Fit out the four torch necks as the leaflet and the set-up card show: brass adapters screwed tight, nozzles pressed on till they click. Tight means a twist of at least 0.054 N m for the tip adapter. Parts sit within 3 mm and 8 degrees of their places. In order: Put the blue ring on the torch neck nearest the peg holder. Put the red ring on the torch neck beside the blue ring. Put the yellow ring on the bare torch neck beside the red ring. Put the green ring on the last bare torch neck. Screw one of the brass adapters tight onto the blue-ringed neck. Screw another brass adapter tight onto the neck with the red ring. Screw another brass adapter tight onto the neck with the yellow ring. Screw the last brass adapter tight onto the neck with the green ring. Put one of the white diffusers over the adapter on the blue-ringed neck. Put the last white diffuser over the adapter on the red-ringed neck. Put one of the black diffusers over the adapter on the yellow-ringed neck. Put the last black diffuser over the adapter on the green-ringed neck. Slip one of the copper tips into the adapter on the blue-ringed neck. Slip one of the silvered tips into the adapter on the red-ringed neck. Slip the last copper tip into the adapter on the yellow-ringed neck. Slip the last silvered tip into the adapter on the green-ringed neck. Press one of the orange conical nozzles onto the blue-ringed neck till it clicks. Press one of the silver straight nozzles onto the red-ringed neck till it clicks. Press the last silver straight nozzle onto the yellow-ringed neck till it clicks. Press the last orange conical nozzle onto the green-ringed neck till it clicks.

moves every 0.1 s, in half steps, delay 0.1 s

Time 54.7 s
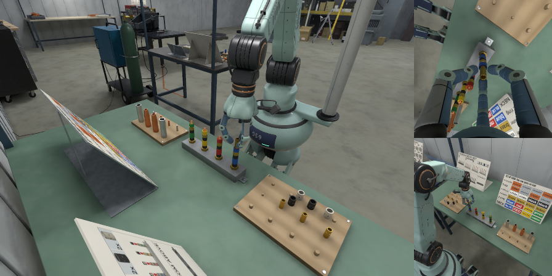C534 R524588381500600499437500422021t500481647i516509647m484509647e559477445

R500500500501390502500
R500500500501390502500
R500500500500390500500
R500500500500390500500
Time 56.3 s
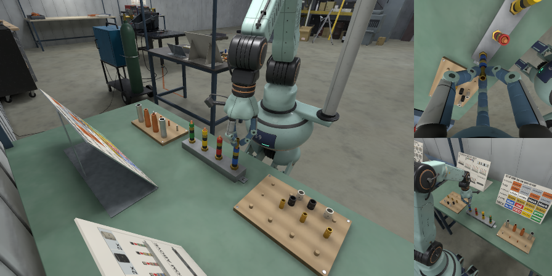C534 R524588381500600500566500576010t500487647i511506647m488506648e559477444

Rt500505497i492495495m509496495
R500500500500510500500t500509494i487492491m514493491
R500500500500548500500m514493492
R500500500500586500500
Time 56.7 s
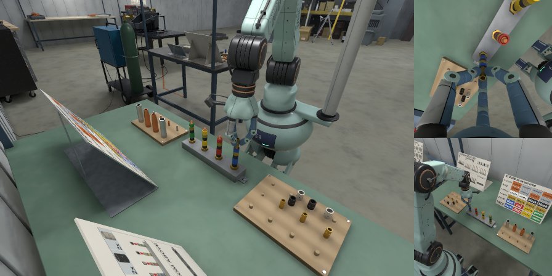C534 R524588381500600500571500570008t500488646i510505647m489506647e559477444

R500500500500604500500
R500498500500608500500t500510495i485493491m514491491
R500498500500610500500t500511494i483493490m515489490
R498500501499610498500t500512494
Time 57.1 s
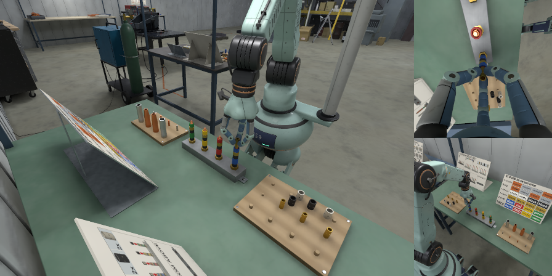C534 R524588381500600501600500499007t500488646i510505647m490507646e559477444

R498498501499608498500i482493489
R497498500500608500500m515488490
R499498498500608500500
R500498500500610500500
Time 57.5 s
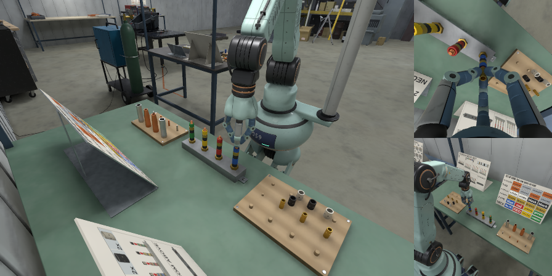C534 R524588381500600500568500426007t500489646i510505647m490507646e559477444

R498498501500610500500
R497498500500610500500
R498498501500608500500
R498498501500610500500
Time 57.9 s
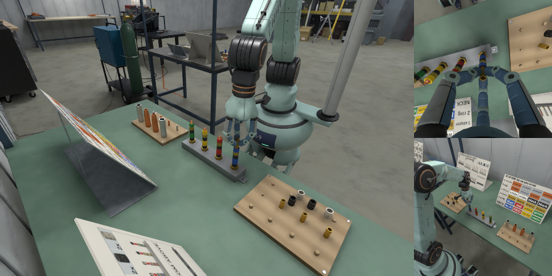C534 R524588381500600500490500401007t500489646i510505647m490506646e559477444

R498500501499608498500
R498498501497610500500
R498498501500610500500
R498498501500606500500
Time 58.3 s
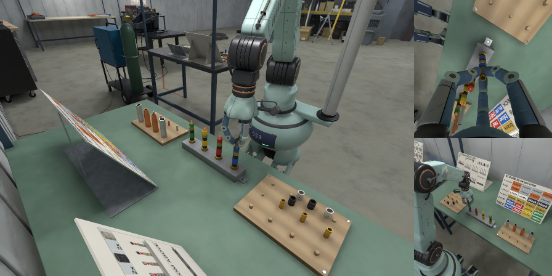C534 R524588381500600499420500440007t500488646i510505647m490506646e559477445

R498498501500608500500
R500498503500610500500
R500498503499608498500
R500498503499608498500
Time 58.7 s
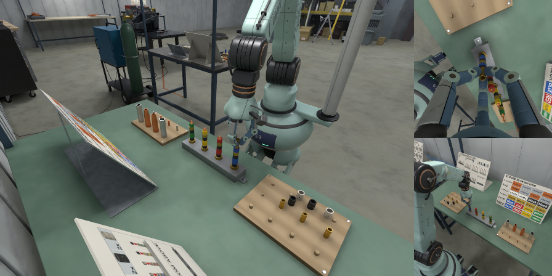C534 R524588381500600500402500519007t500488646i510505647m490506646e559477444

R500498503500606500500
R498500501500608500500i482494489m514488490
R500498500500608500500
R501498502500608500500
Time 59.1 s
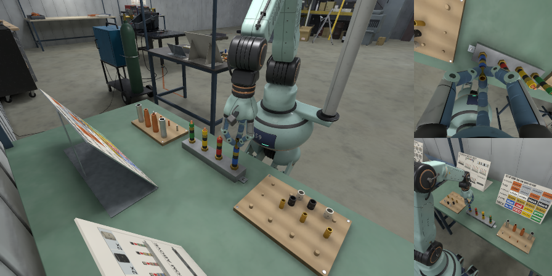C534 R524589381500600500448500585007t500488646i509505646m489505646e559477444

R501500502500610500500
R500498500499600498500t500510495i487495493m511491493
R500498500500566500500t500503499i495498498m504497498
R500498500500520500500t500499500i501500500m499501500
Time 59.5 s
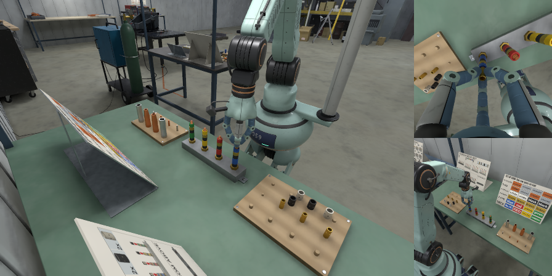C534 R524589381500600500521500598007t500488646i509505646m489505647e559477444

R500498500500462500500t500497500i503501500m498502500
R500500500500414500500t500495499i504502499m496502499
R500500500501392502500t500494499i506504499m496503499
R500500500501390502500t500496500i505503500
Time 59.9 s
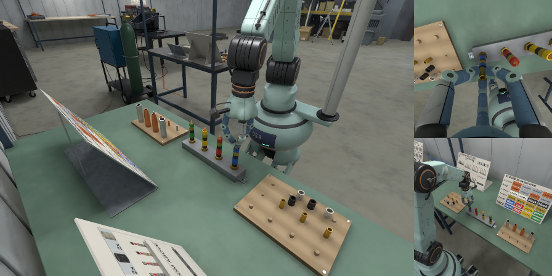C534 R524588381500600500484500599014t500484646i512507646m486507646e559477444

R500500500500390500500
R500500500500392500500i501501501m500501501
R500500500500390500500
R500500500500390500500
